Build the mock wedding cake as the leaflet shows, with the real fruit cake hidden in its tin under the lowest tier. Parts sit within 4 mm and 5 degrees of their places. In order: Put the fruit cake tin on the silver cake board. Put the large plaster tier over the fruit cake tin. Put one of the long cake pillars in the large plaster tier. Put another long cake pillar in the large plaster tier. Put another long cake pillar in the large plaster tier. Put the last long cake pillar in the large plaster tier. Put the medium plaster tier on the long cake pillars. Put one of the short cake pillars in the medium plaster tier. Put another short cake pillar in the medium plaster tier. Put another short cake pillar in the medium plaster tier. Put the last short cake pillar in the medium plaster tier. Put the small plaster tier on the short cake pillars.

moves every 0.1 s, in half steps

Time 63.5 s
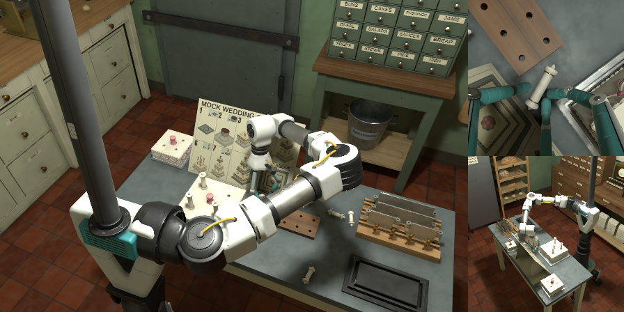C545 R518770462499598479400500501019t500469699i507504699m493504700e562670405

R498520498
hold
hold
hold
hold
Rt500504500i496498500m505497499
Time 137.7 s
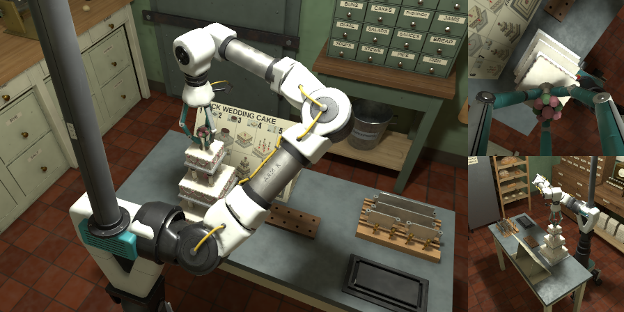C545 R475684450500600500462500407013t500488699i512507700m489506700e545623397

hold
hold
R496500499
hold
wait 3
R496498499
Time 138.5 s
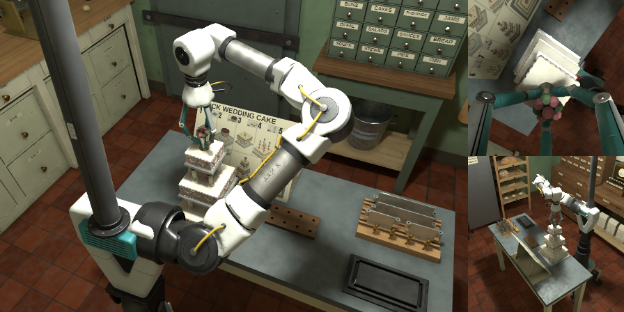C545 R475684450500600500462500407013t500488699i512507700m489506700e545623397

R496504499500498498500
R496508499498496498500
R496512499
R496512499498496498500
R496512499e504502499
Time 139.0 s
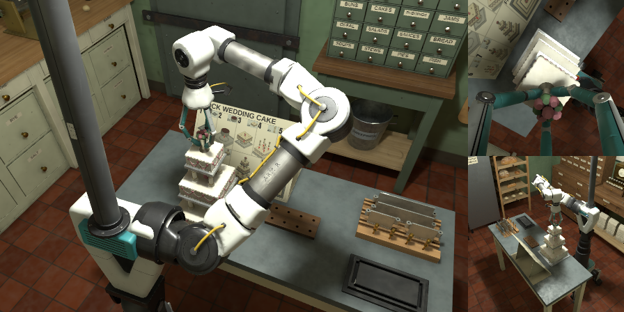C545 R475686450501600499464499407013t500488699i512507700m489506700e545624398

R496512499
R496512499
R496512499
R498508500
hold
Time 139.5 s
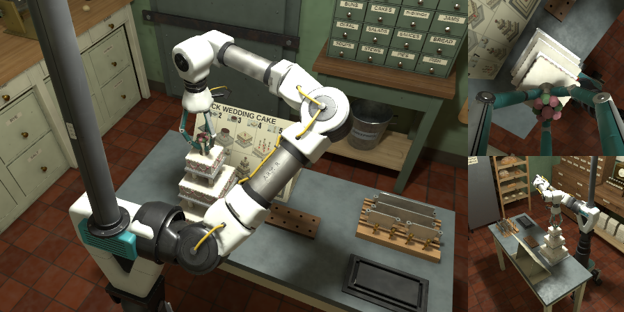C545 R474689450501600499465499406013t500488699i512507700m490506700e545624399

hold
Rt500505498i488495496m511496496
Rt500501499i497499499m503499499
R498498498t500499500i501500500m499500500
R498496498t500499500i501501500m499501500
Rt500498500i502501500m499501500
R496494499t500497500i502501500m498501500
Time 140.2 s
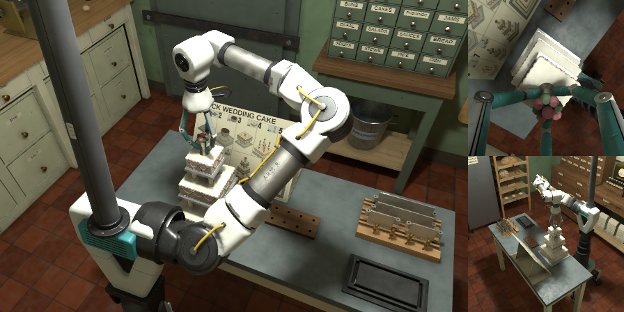C545 R475689450501600499465499406018t500486698i514508700m487508700e545624399

R496492499t500493501i505503500m493504500
R496490499t500488501i509505500m489506500
R498488498t500484501i513507500m486508500
R498482498t500482500i514508499m485508499
R498468498t500488500i510506499
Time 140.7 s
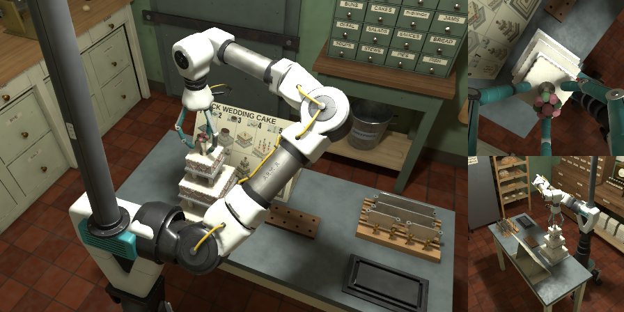C545 R475687450501600499465499406052t500467700i528516700m472516700e545624399

R496452499
R496434499m498501500
R496424499
R498432498
R501446494502500500500
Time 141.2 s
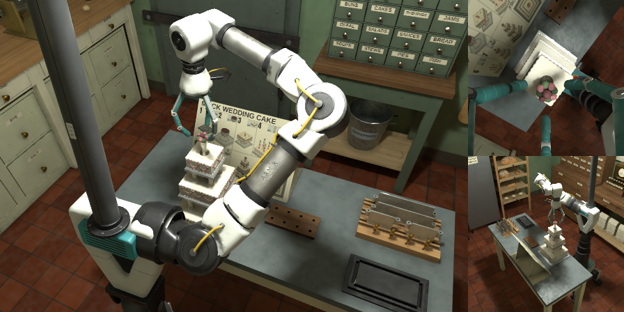C545 R474674450501600499465499406064t500461700i533519699m466519699e542620397

R520452472506500501500e517492455
R542450446514500500500
R569458416520500501500
R586474394524500500500
R595492389527500502500
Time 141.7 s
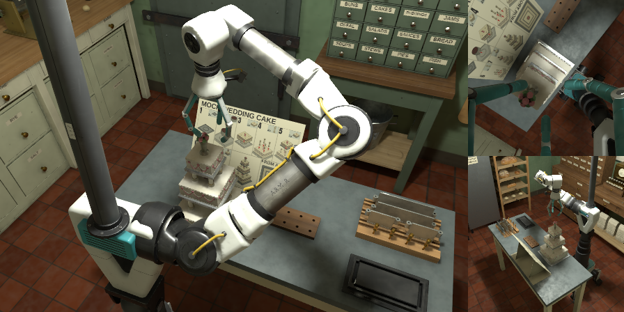C545 R486667437500599511465510407065t500461700i533519699m466519699e551621381

R591500392526500500500
R576500408522500500500e561574376
R555500430516500499500
R530498459
hold
